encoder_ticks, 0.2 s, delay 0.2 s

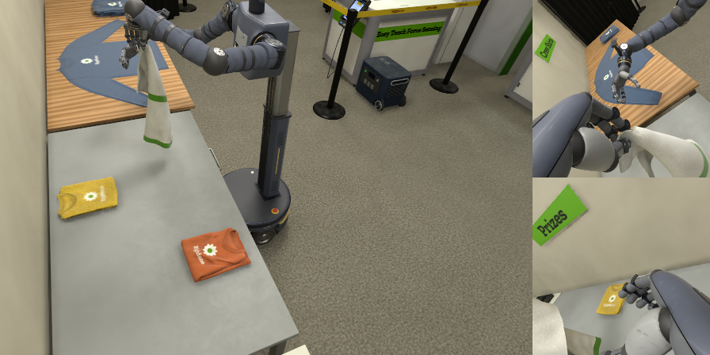R joints 24 46 -12 89 107 -56 20, 575 -236 1173, -7 94 -32, 100 7 -3, 75, tips 15 2 125, 21 91 126, 4 92 125, -13 92 121, -27 90 109. L joints 102 28 -75 71 123 -83 -43, 560 59 1374, 0 -9 -100, 3 100 -9, 0, tips 17 -48 121, 26 -56 125, 4 -56 125, -12 -51 122, -28 -52 109. Torso joints 865. Base. Camera 718 1495 2026, -34 -63 -69, -91 40 8
2319,2572,1911,3065,3270,1412,2279,75,15,2,125,21,91,126,4,92,125,-13,92,121,-27,90,109,3214,2372,1195,2853,3453,1108,1562,0,17,-48,121,26,-56,125,4,-56,125,-12,-51,122,-28,-52,109,865,0,0,2048

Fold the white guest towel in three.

2286,2589,1923,3098,3297,1429,2281,74,15,2,125,21,91,126,4,91,125,-13,92,121,-27,93,107,3201,2354,1219,2813,3485,1027,1458,0,19,-70,109,20,-38,117,4,-48,121,-12,-51,122,-28,-52,109,865,0,0,2048
